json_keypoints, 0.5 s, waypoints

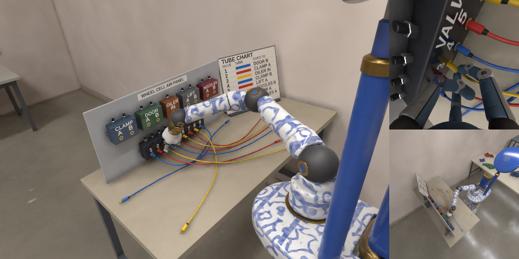R 755 47 75, 54 -4 -84, -84 7 -54, 22, tips 0 28 102, 10 10 145, -7 12 145. Base. Camera -171 672 814, 65 -57 -51, -70 -71 -9
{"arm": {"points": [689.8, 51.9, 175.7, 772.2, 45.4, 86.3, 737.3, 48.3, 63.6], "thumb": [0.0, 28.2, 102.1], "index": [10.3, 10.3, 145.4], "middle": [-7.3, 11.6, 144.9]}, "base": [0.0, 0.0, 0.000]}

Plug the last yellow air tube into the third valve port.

{"arm": {"points": [673.1, 50.9, 167.5, 747.3, 45.4, 72.8, 730.6, 46.7, 61.8], "thumb": [0.0, 28.2, 100.6], "index": [-5.8, -0.1, 136.2], "middle": [5.7, -2.1, 135.4]}, "base": [0.6, 0.1, 0.000]}
